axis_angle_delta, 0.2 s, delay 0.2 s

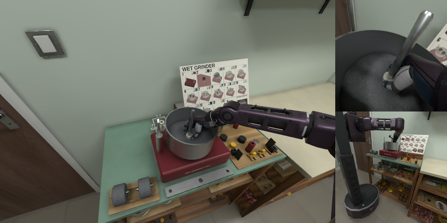R 497 -117 968, -19 31 -93, 86 51 -1, 22, tips 14 22 104, 20 56 105, 6 57 104, -9 36 47, -19 35 42. Base. Head -2 40. Camera 136 -6 1406, 77 -3 -64, -4 -100 0

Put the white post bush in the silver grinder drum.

position: -0.3 -0.2 -0.1; gripper: 0.7; thumb: 0.0 1.2 -0.3; index: -0.1 -0.7 -0.2; middle: 0.0 -0.6 -0.2; ring: 0.0 -0.1 0.0; little: 0.0 0.0 0.0
base: 0.0 0.0 0.0
